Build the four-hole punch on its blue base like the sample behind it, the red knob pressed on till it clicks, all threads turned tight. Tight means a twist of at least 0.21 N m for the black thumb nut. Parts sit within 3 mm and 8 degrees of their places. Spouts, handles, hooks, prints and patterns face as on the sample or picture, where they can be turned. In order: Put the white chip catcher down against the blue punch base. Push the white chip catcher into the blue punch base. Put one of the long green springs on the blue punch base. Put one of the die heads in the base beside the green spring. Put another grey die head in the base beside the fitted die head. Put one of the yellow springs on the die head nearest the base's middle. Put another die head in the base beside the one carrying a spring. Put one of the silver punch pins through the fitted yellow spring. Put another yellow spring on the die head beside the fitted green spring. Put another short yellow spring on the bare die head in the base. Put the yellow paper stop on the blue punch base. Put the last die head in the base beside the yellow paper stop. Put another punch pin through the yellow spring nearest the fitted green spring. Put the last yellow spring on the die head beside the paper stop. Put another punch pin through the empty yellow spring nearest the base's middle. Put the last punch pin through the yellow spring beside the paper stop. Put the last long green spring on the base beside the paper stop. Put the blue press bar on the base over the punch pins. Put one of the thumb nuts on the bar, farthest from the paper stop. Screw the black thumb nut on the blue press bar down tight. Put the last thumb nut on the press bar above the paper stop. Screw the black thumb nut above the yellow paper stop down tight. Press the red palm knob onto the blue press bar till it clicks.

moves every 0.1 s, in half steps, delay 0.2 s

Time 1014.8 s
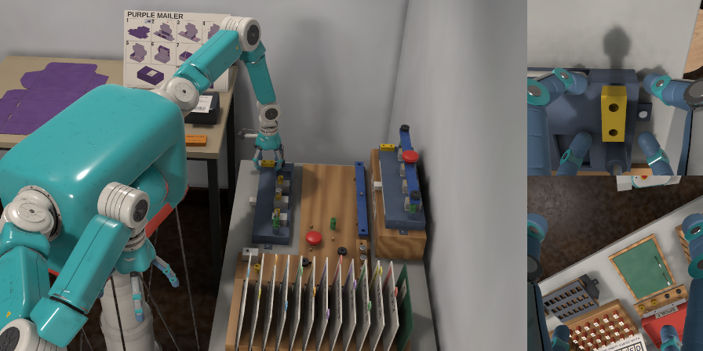C539 R443749473499600500598501519126t500427623i572500623m500572623r428500623e409728419 L511840695500600500434500575064t500537623i540500622m500460622r462500623e490718685

Li493500501m500499501
L500492500m500500501
L500480500i495500500m500501501
L498456501m500506501
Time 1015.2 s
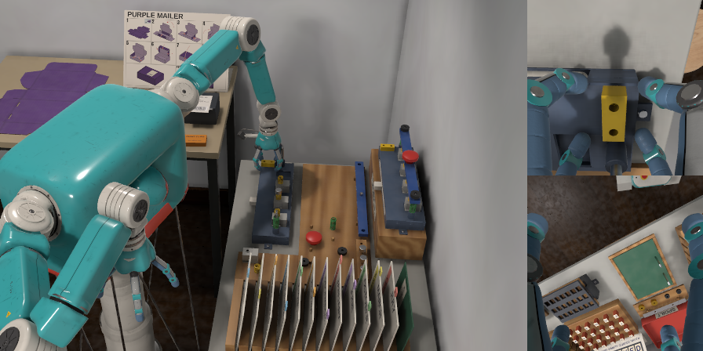C539 R443749473499600500598501519126t500427623i572500623m500572623r428500623e409728419 L511839694500600500434500575061t500533623i536500624m500459623r466500623e489717685

L496426498m500507500
L495412484t500502500i502500500m500504500r498500500
L494412462500498500500e432444509
L490434437
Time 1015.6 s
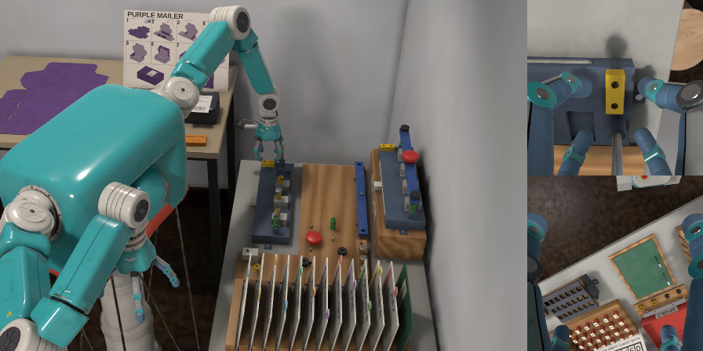C539 R443749473499600500598501519126t500427623i572500623m500572623r428500623e409728419 L511826693500600500434500575056t500534623i533500623m500464623r466500623e478708688

L487466412500498500500
L488490397500496500500
L484504392500496500500
L485510394500496500500
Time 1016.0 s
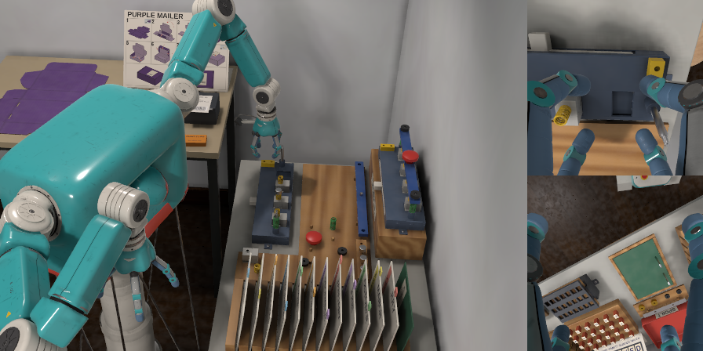C539 R443749473499600500598501519126t500427623i572500623m500572623r428500623e409728419 L508817675500600500432500574058t500535624i535500623m500464623r465500623e472702688

L485512394500496500500
L484510395500496500500
L484510395499496498500
L485510394499496498500
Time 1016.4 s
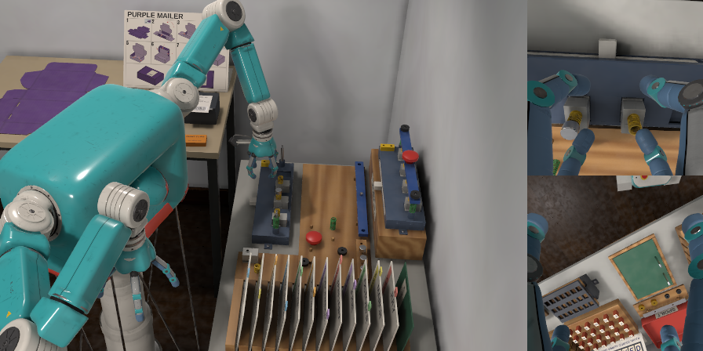C539 R443749473499600500598501519126t500427623i572500623m500572623r428500623e409728419 L505819651500600501431499572058t500535624i535500623m500464623r465500623e481707687

L485510394498496501500
L485510394498496501500
L485510394500496500500e583562448
L485510394500494500500e586562431
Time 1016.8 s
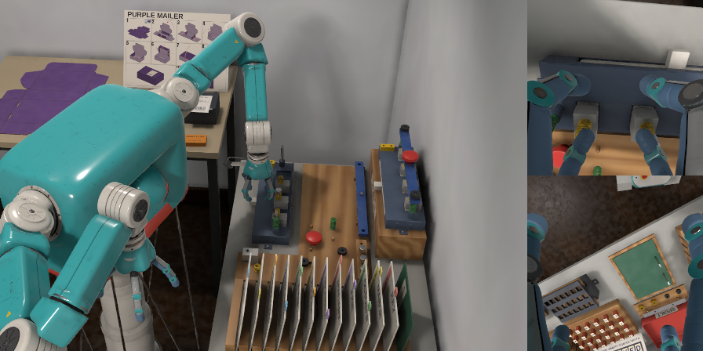C539 R443749473499600500598501519126t500427623i572500623m500572623r428500623e409728419 L502822628500600500429500570058t500535624i535500623m500464623r465500623e497720681

Re502500499 L485510394e578568424
L485510399500496500500e564570419
L485508404e556560418
L488506421e542544426
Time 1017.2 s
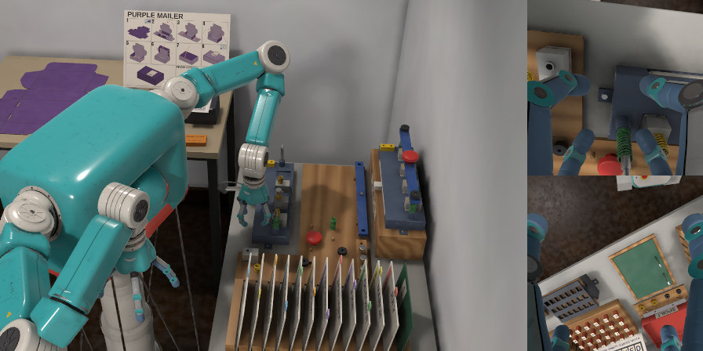C539 R443749473499600500598501519126t500427623i572500623m500572623r428500623e409728419 L499825604500600501427499568058t500535624i535500623m500464623r465500623e514734664

L492504449500498500500
L495500474
hold
L497498500
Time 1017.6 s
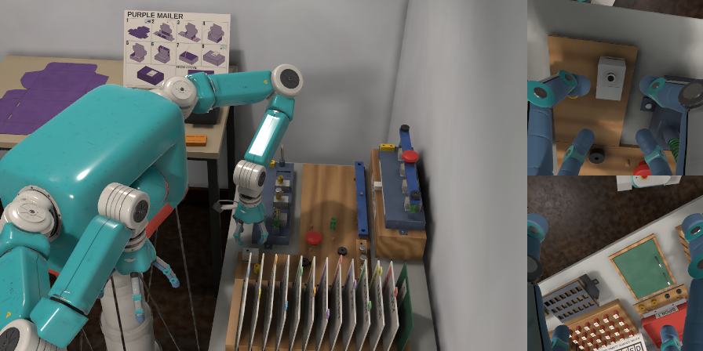C539 R443749473499600500598501519126t500427623i572500623m500572623r428500623e409728419 L497826592500600501426499567058t500535624i535500623m500464623r465500623e520741652

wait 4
L498498501
hold
hold
L498508501
L500520503
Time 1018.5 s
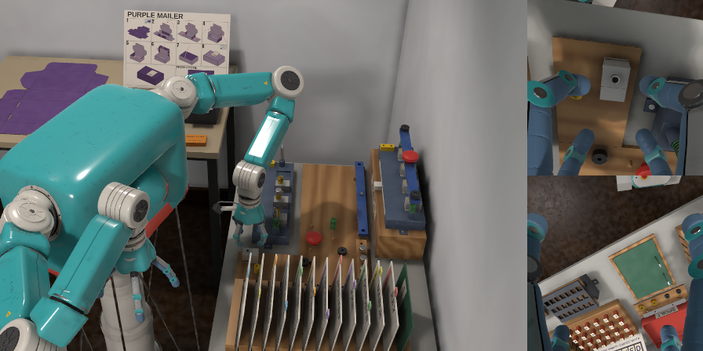C539 R443749473499600500598501519126t500427623i572500623m500572623r428500623e409728419 L497826591500600501426499567058t500535624i535500623m500464623r465500623e520741652

L501536502497500500500
L500548500
L498548501
L498540501t500495500i495500500m500505500r505500500
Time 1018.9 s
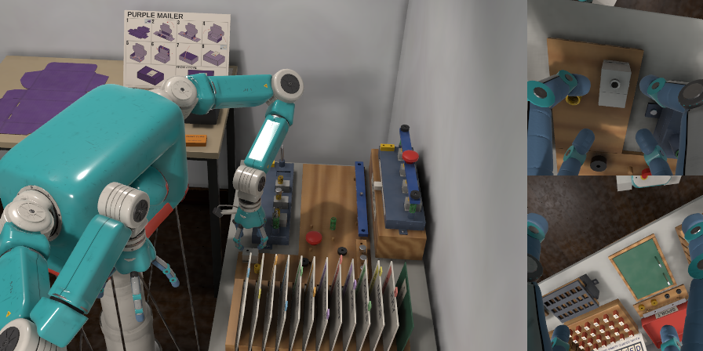C539 R443749473499600500598501519126t500427623i572500623m500572623r428500623e409728419 L497833592500600500426500567058t500535624i535500623m500464623r465500623e519747652

L499528498t500494500m500506500
L500518500t500494500i494500500m500506500r506500500
Lt500499500i494500500m500500499r506500500
Li494500500r506500500
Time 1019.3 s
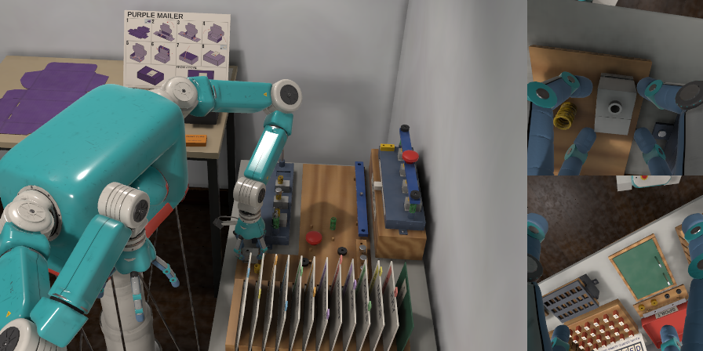C539 R443749473499600500598501519126t500427623i572500623m500572623r428500623e409728419 L497841591500600499426500567050t500531624i532500623m500468624r468500623e519751651

Li499500500r506500500
Lr506500499
Lt500494498i492500497m500506499r506500498
Lt500488496i483500494m500515496r514500494
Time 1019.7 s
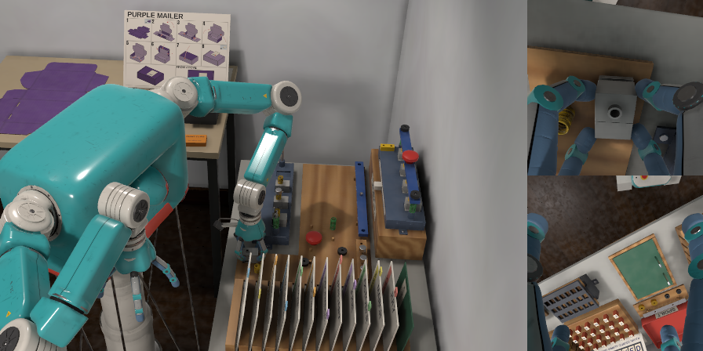C539 R443749473499600500598501519126t500427623i572500623m500572623r428500623e409728419 L497842592500600499426500567050t500531624i529500624m500467623r474500624e518752651

Lt500483494i475500490m500523492r521500490
Lt500484494i475500489m500523491r522500489
Li476500489r520500490
hold
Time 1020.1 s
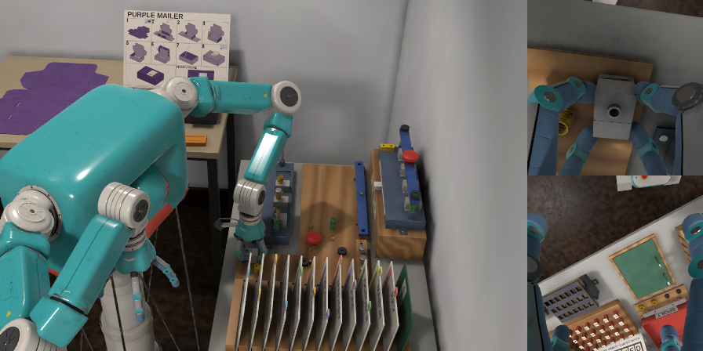C539 R443749473499600500598501519126t500427623i572500623m500572623r428500623e409728419 L497842592500600499426500567044t500528623i526500623m500470622r478500622e518752651

hold
L499496498r519500491
hold
hold
hold
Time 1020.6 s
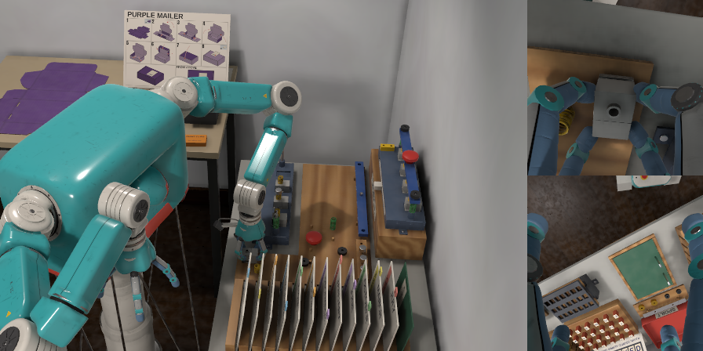C539 R443749473499600500598501519126t500427623i572500623m500572623r428500623e409728419 L497842591500600499426500567044t500527623i527500623m500470622r478500622e519752651

L498484501
L498468501
L498442501
L498418501e507446510
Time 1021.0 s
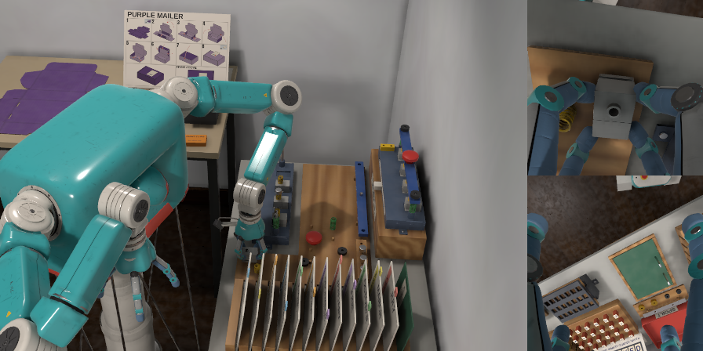C539 R443749473499600500598501519126t500427623i572500623m500572623r428500623e409728419 L497839591500600499426500567044t500527623i527500623m500470622r478500622e519750651

L500402500e507432510
L498402501
L501432504
L504466509
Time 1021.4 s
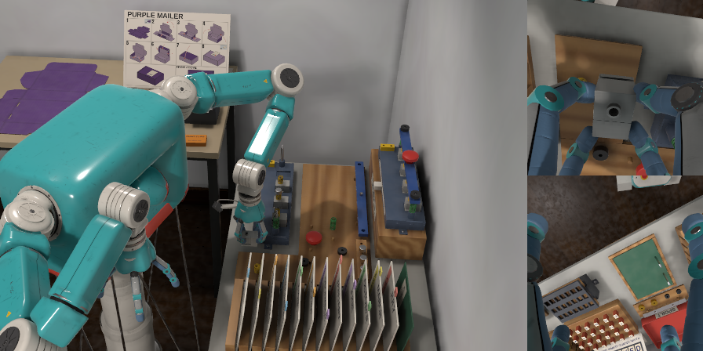C539 R443749473499600500598501519126t500427623i572500623m500572623r428500623e409728419 L497820591500600499426501567044t500527623i527500623m500470622r478500622e520737654

L506480511
L504482509
L503484508
Re502500499 L506484508e500470500
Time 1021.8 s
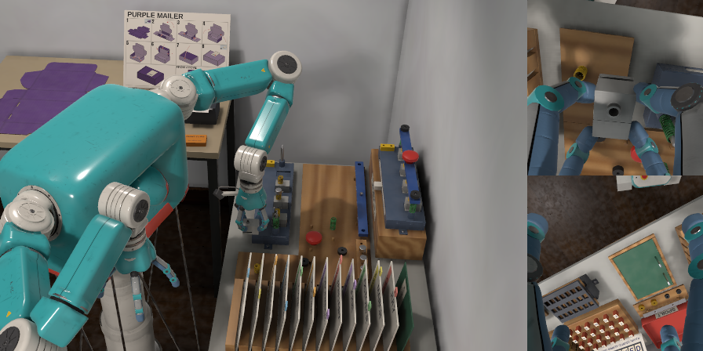C539 R443749473499600500598501519126t500427623i572500623m500572623r428500623e409728419 L498814593500600499426500567044t500527623i527500623m500470622r478500622e518732657

L506482508i476499489r518499492e504450492
L505482506e507436480
L500486503e513422458
L503484508e510402443
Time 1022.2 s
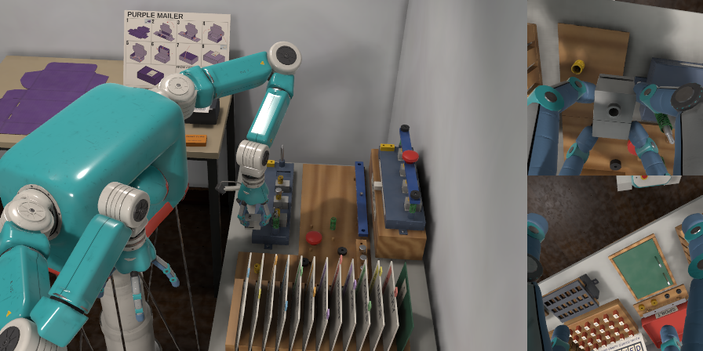C539 R443749473499600500598501519126t500427623i572500623m500572623r428500623e409728419 L499811595500600499426500567044t500527623i526500623m500470622r478500622e519722655

L521482534e484422492
L543488568e451476574
L549500588e433512610
L546508598e427514600
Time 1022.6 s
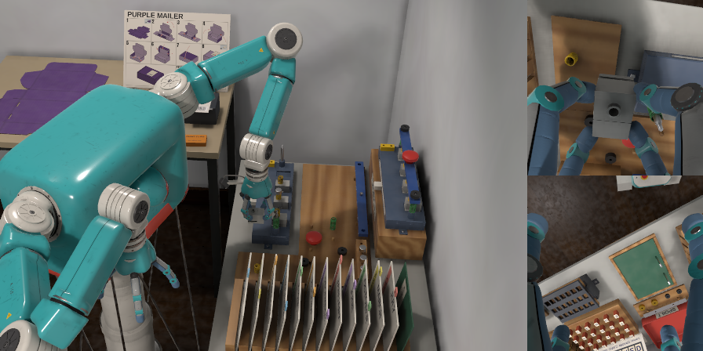C539 R443749472499600500598501519126t500427623i572500623m500572623r428500623e409728419 L504809602500600499426501567044t500527623i526500623m500470622r478500622e515708657

L539512596502500499500e428512584
L531512594e430508567
L525512601e429500558
L518514604i476499489m501523491r518499492e433498548
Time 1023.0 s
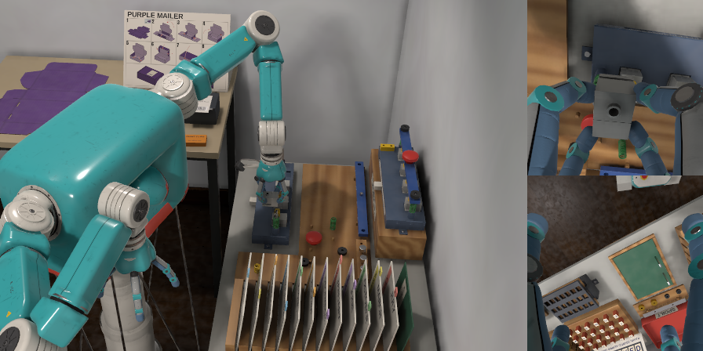C539 R443749473499600500598501519126t500427623i572500623m500572623r428500623e409728419 L513812623500600499426500567044t500527623i526500623m500470622r478500622e499710676

L514514602e440496537
L515512601i476499489m501523491r518499492
L518512601i476499489m501523491r518499492
L517512602i476499489m501523491r518499492
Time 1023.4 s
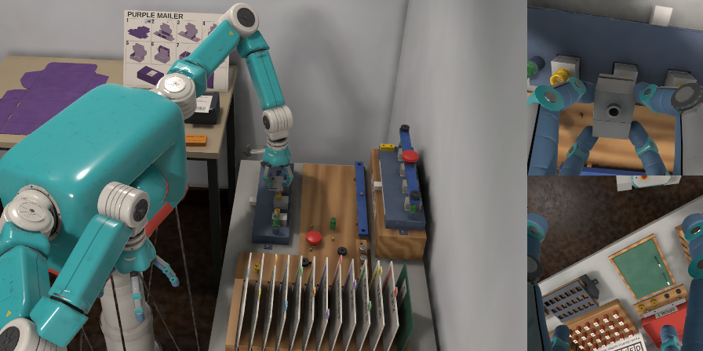C539 R443749473499600500598501519126t500427623i572500623m500572623r428500623e409728419 L517816646500600499426501567044t500527623i526500623m500470622r478500622e486710685

L515514601i476499489m501523491r518499492
L515514601i476499489m501523491r518499492
L516516595i476499489m501523491r517499492
L515522586i476499489m501523490r517499492
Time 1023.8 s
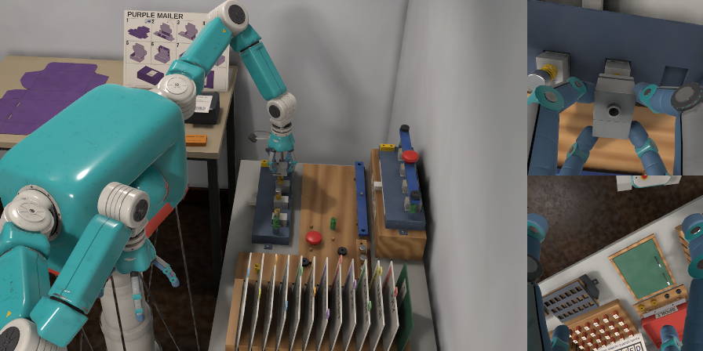C539 R443749473499600500598501519126t500427623i572500623m500572623r428500623e409728419 L521820668500600499426501567044t500527623i526500623m500470622r478500622e480709687

L510534563i476499489m501523490r517499492
L506544535i476499489m501523490r517499492
L504544515i476499489m501523491r517499492
L500534503i476499489m501523491r517498492e527526492
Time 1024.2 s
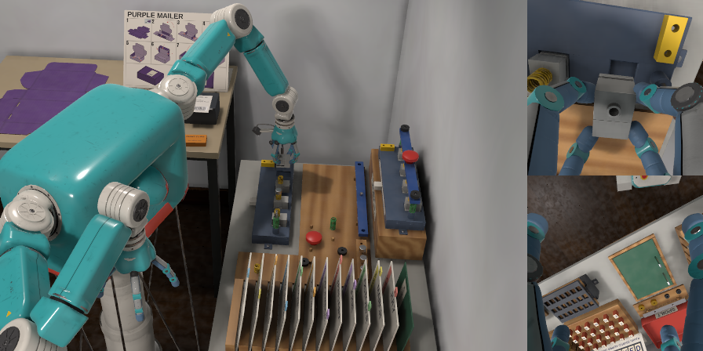C539 R443749473499600500598501519126t500427623i572500623m500572623r428500623e409728419 L524828683501600499426501567044t500527623i526500623m500470622r478500622e486712685

L497520500i476499489m501523491r517498492
Li476498488m501523490r517498492
Li476498488m501523490r517498492
Li476498489m501523490r517498492
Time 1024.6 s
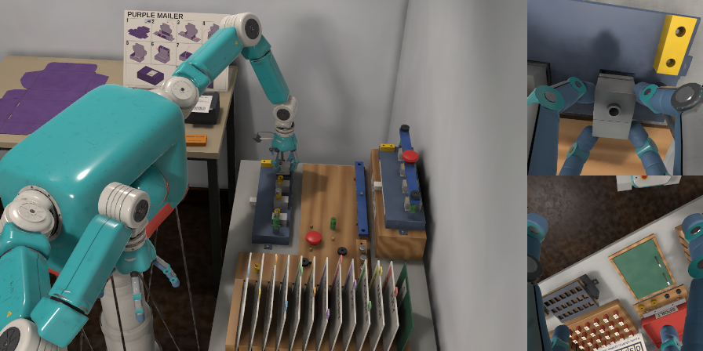C539 R443749473499600500598501519126t500427623i572500623m500572623r428500623e409728419 L524833683501600499426501567044t500527623i526500623m500470622r478500622e490715684

Li476498489m501523490r517498492
L501498502500500503500i476498489m501523490r517498492
L501504502i476498489m501523490r517498492
L501508502498502501500i476498489m501523490r517498492
L498508501i476498489m501523490r517498492
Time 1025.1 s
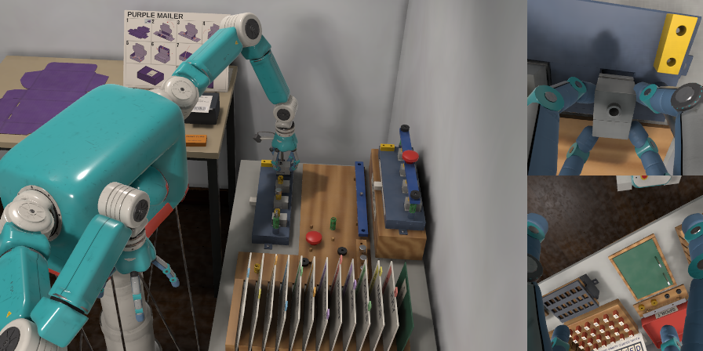C539 R443749473499600500598501519126t500427623i572500623m500572623r428500623e409728419 L524833683499600499426500567044t500527623i526500623m500470622r478500622e491716684

L498508501i476498489m502523490r517498492
L498508501i476498489m502523490r517498492
L500504500i476498489m502523490r517498492
Li476498489m502523490r517498492
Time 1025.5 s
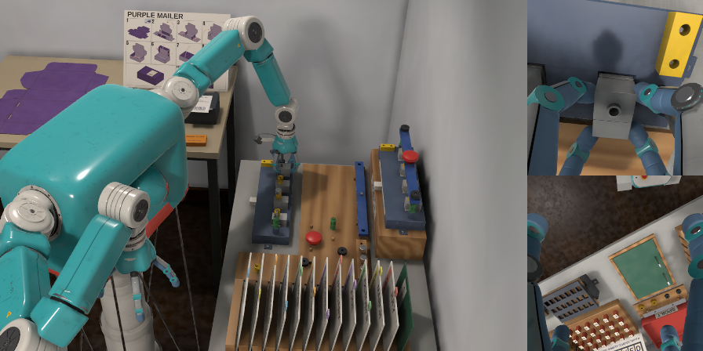C539 R443749473499600500598501519126t500427623i572500623m500572623r428500623e409728419 L524836684499600499426500568044t500527623i526500623m500470622r478500622e493718683

Li476498489m502523490r517498492
L498496501i476498489m502523490r517498492
Li477498490m502522491r516498493
Lt500493498i488499496m501511497r508499497
Lt500501500i500500501m500500501r500500501
Lt500502500i501500500m500499500r498500500
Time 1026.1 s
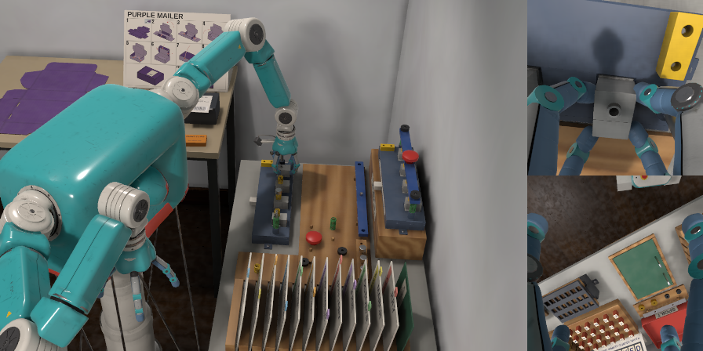C539 R443749473499600500598501519126t500427623i572500623m500572623r428500623e409728419 L524837684499600499426500568045t500528623i527500623m500470623r478500623e493718683

Lt500502500i502500500m500498500r497500500
Lt500503500i503500499m500497499r496500499
Lt500506500i506500499m500494500r490500500
Lt500506500i506500499m500496500
